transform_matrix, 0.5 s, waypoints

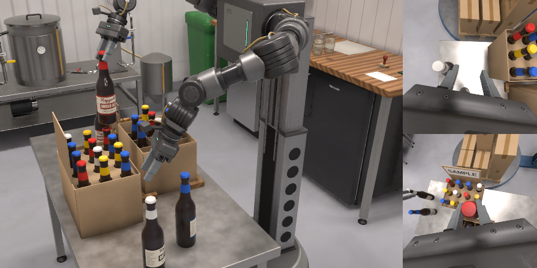R 651 -32 538, 52 25 -82, 43 -90 0, 29. L 645 403 308, 51 -10 -85, -18 -98 1, 50. Base. Camera 980 1502 988, -38 -81 -44, -91 42 0
right matrix: 0.738 0.433 0.518 0.651 0.357 -0.901 0.245 -0.032 0.573 0.004 -0.819 0.538; gripper: 0.029
left matrix: 0.839 -0.176 0.514 0.645 -0.146 -0.984 -0.098 0.403 0.524 0.007 -0.852 0.308; gripper: 0.050
base: 0.000 0.000 0.000

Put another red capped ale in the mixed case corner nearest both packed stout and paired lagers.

right matrix: 0.703 0.513 0.493 0.553 0.422 -0.859 0.291 0.038 0.573 0.003 -0.820 0.539; gripper: 0.000
left matrix: 0.801 -0.216 0.558 0.664 -0.175 -0.976 -0.127 0.479 0.572 0.005 -0.820 0.301
